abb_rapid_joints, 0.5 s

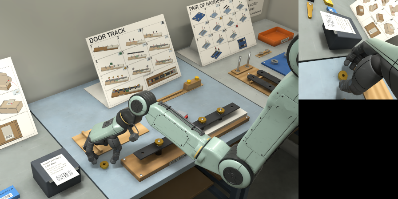R joints -26 10 97 18 -74 -28, 534 308 890, 0 0 -100, 58 82 0, 42, tips 19 25 149, 31 86 150, 8 87 150, -13 49 80. Torso joints 736. Base. Camera -367 664 1812, 71 -41 -57, -48 -88 4
MoveAbsJ [-26.0,10.0,96.9,17.8,-74.3,-28.4], vmax, fine, tool0;
g_MoveTo 42.1;
Set_thumb [19.5,25.4,148.5];
Set_index [30.8,86.3,150.0];
Set_middle [7.9,86.9,149.9];
Set_ring [-13.3,48.8,79.7];
Set_torso [735.7];
Set_base [0.0,0.0,0.0];

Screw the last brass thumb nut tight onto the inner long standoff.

MoveAbsJ [-26.0,9.5,94.2,18.1,-71.2,-29.4], vmax, fine, tool0;
g_MoveTo 42.6;
Set_thumb [19.5,26.0,148.6];
Set_index [30.8,86.1,150.0];
Set_ring [-13.3,48.8,79.8];
